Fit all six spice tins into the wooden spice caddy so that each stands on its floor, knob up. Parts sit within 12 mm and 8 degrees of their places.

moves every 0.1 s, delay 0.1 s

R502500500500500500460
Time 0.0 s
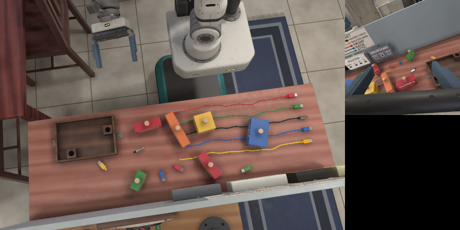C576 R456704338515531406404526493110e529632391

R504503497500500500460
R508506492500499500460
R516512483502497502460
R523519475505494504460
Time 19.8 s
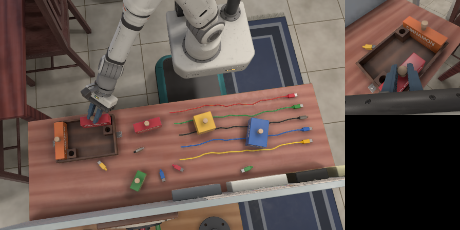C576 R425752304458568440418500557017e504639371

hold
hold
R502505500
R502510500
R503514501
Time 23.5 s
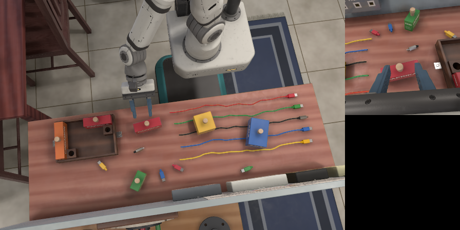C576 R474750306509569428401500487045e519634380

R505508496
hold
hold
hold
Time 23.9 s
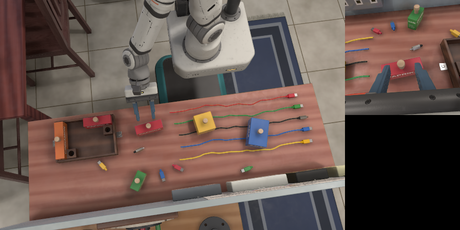C576 R475751305509569428401500487045e518634379

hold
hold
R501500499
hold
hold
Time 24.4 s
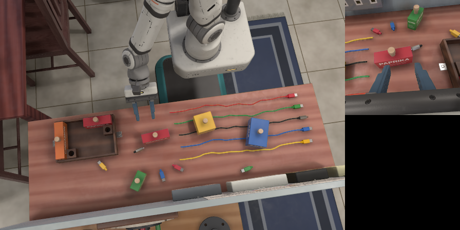C576 R475751305509568428401500487045e518634379

hold
R505501495500499500500
R509501489
R515501481499498500500
R519501475499497500500
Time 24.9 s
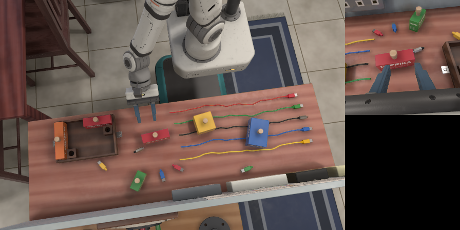C576 R478751301511568428401500485045e518635377

R517502478
R512501485
R507501493
hold
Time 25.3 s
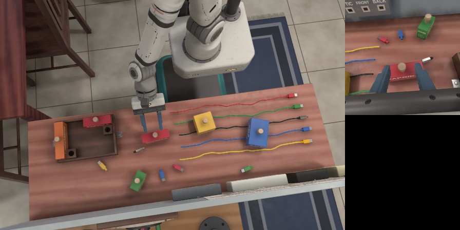C576 R483751294512568428401500483045e518635375

hold
hold
R502506497
R502511494
R503517491
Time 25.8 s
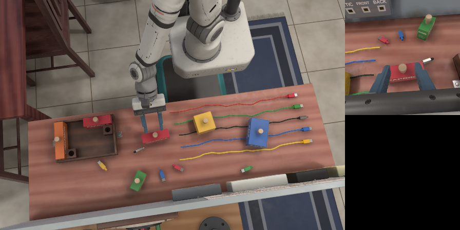C576 R483753293512568428401500483045e517636373

R504519491500500500487
R504517492
R503513494
R503507497
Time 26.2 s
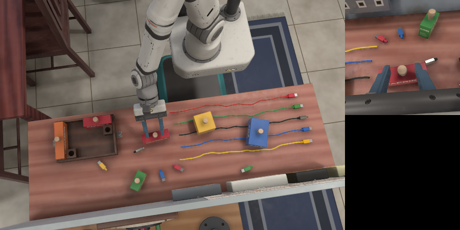C576 R483759290512568428401500484039e512638366

hold
hold
R502502500500500501468
hold
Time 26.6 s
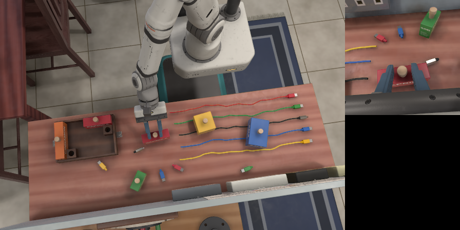C576 R483760290512568428401500484028e511638366

hold
hold
hold
hold
R501493499
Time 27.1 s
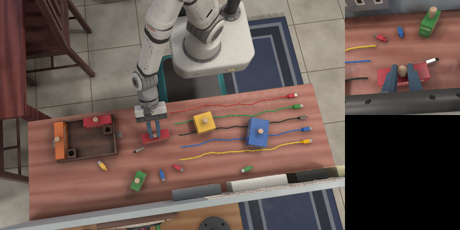C576 R483760290512568428401500484017e511638366

R499483498
R492473498
R482469496500501500500
R467471492500502500500
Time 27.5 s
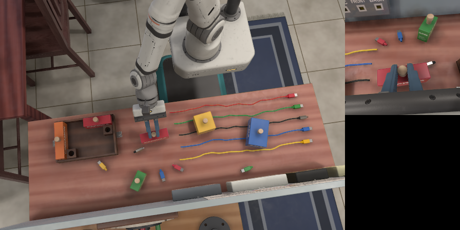C576 R481752289512568428401500483017e517636372

R456476489500503500500
R449484488499503500500
R446491488499503500500
R445497488500503500500
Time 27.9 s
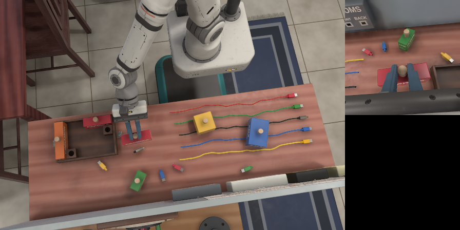C576 R461742285510568427401500487017e510637370

R445501488500504501500
R445503488499504501500
R447505489499503501500
R454508490500502500500
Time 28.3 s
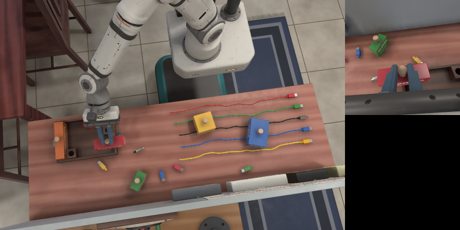C576 R437743280506568427400500491017e496644364

R463510492500502500500
R476512494
R488512497
R497508499
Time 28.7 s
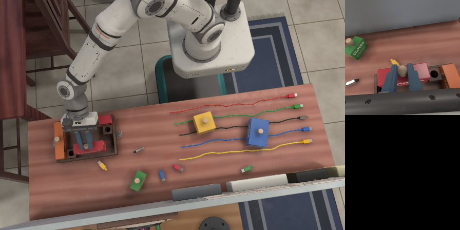C576 R423747277505568427400500493017e487650360

hold
hold
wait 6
R502502500
R502505500500500501500
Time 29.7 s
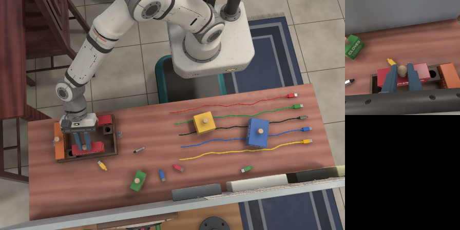C576 R422748277505568427400500494017e487650360

R502510500
R501515500
R500519498
R499520497
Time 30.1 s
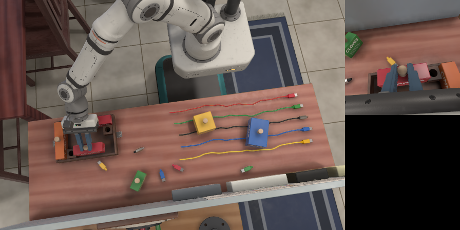C576 R422753277504568427400499494017e484652358

R500516497
R501509499
hold
R502501500
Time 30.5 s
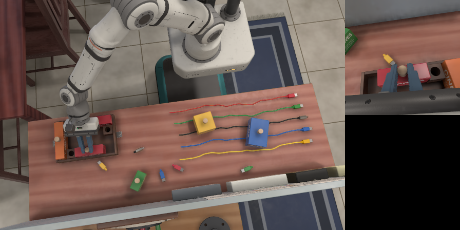C576 R422758276504568427400499494017e482655357

hold
hold
R502501500500500500510
R502501500500500500509
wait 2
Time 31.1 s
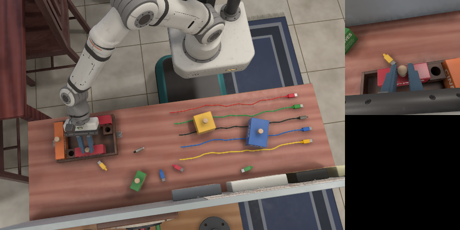C576 R422758276504568427400500494026e482655357

hold
hold
R501496500
R501489500499500501500
R506479501499498501519
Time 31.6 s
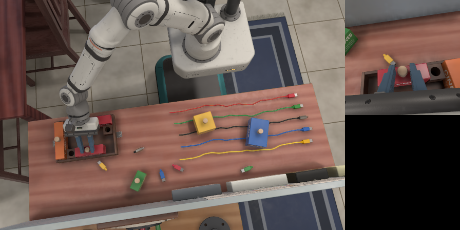C576 R421756276504568427400499494026e483654357

R515471503500495500500
R528471507501490499500
R542481511502485499500
R551492514501482499500
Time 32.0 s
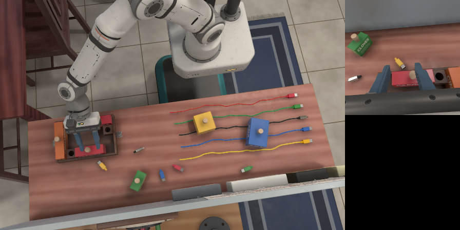C576 R432746279514569429402500480045e490648362

R555498514501481500500
R556500515500481500500
R556501515500481500500
R556501515500481500500
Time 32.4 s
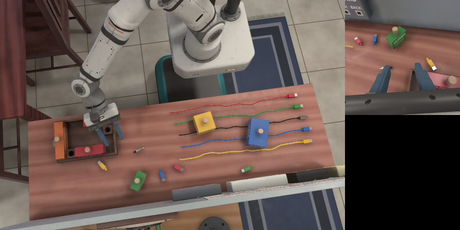C576 R454745285532569435411500455045e498643365

R556501515499481500500
R557501516499480500500
R556501516500480499500
R556501516501480499500
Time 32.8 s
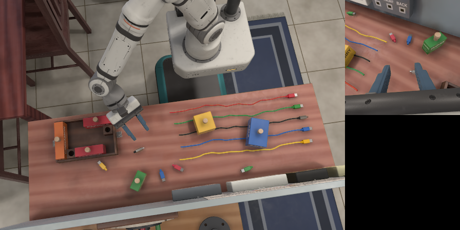C576 R477745291549569446427499432045e506640367

R555501516501481500500
R555501517501481500500
R554501517501481499500
R553501516501481499500
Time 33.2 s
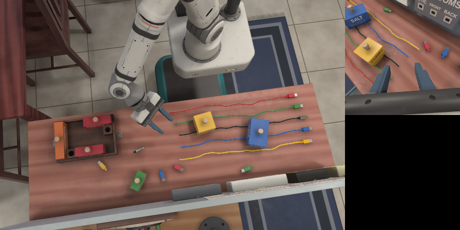C576 R500745299562569463448500415045e513637368

R552501516500481499500
R551503515500482500500
R550509513499486500500
R542514508499490500500
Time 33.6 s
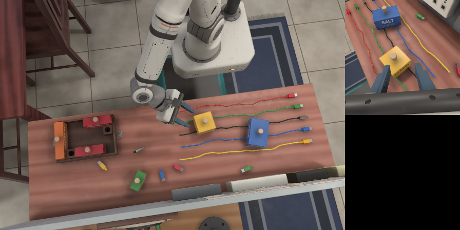C576 R521747305569569479470500405045e520636369

R527516504
R513513500500499500500
hold
R503502500
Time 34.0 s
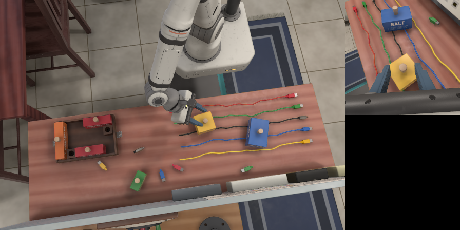C576 R528751306570569481474500403045e520636366

hold
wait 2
R504506499
R506511498
R509517497
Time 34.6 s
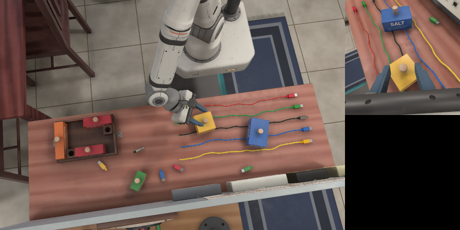C576 R529752306570569481474500403045e520637364

R510519497500500501487
R510517498
R508512498
R504507499
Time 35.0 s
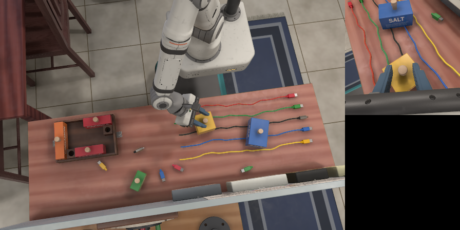C576 R532759305569570482474500403032e518639359

hold
hold
R502501500500500500468
hold
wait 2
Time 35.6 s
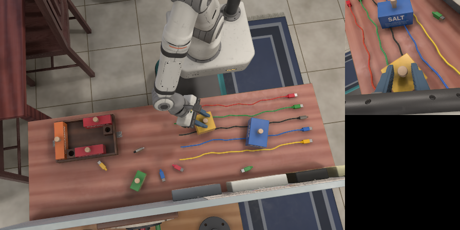C576 R533760304569570481474500403032e518639358

hold
hold
hold
hold
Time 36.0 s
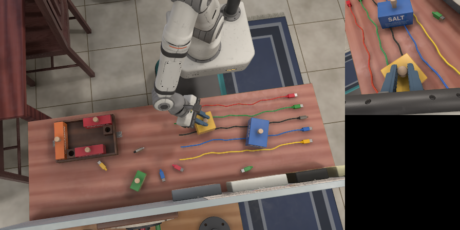C576 R533760304569570481474500403018e518639358

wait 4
R501502499
hold
hold
R501494499499500500500
R499485499499501500500
R493473498500505500500
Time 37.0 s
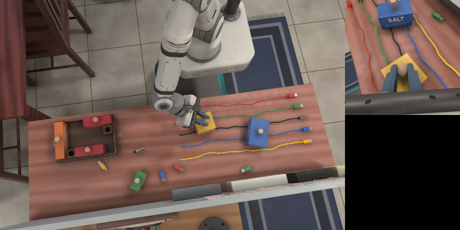C576 R532757304569569481474499403017e519638361

R486467497501510500500
R478468495501515500500
R472474493500518500500
R468481492499519500500
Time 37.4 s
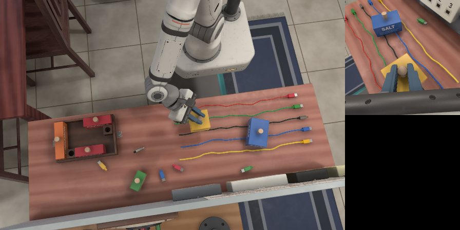C576 R523744302565569468455500410017e524634374

R465486492499519500500
R463490493500519500500
R461492493500520500500
R460495493500520501500
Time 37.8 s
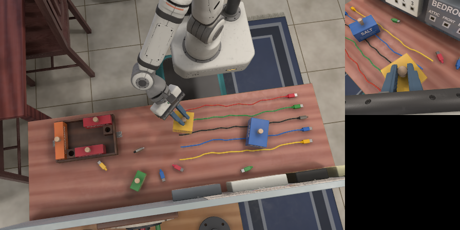C576 R507739300553569451432500427017e524633379

R460497493500519501500
R460499493500519500500
R460500493500520500500
R459500493500520501500
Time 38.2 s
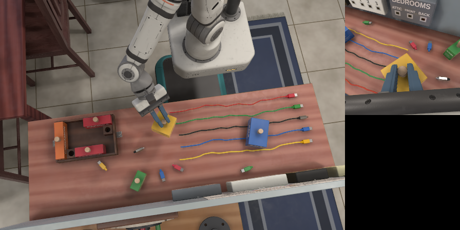C576 R489738297537569438414500449017e522634380

R459500494500519501500
R459501494500519500500
R459501494500520500500
R459501495500520501500
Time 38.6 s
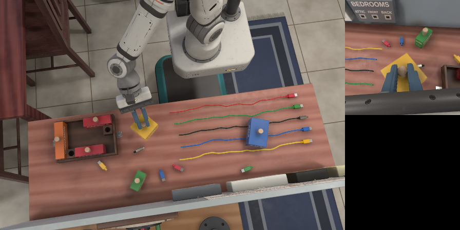C576 R470738294519569430403500475017e519634379

R460501495500519501500
R459501495500519500500
R458501495500520500500
R459502496500520501500
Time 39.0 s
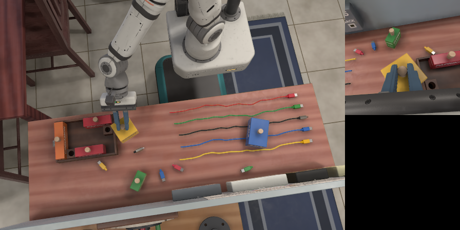C576 R452738292499569428400501503017e515635377

R460502496500520501500
R460504496499519501500
R459506496499519500500
R462507497500515500500
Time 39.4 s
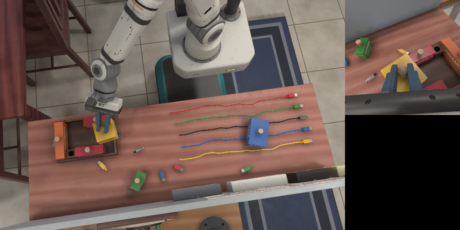C576 R434739291479569431405501530017e509637373

R467509497500511501500
R477511498500506501500
R488512499
R496508500
